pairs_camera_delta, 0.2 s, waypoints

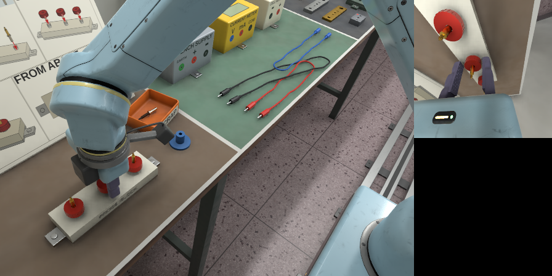R -152 80 515, -11 69 72, 70 57 -44, 38. Camera 490, 11 -68 -72

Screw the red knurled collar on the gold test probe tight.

position x=+4 y=-6 z=+6 rotation rx=+3.0 ry=-19.8 rz=-20.3
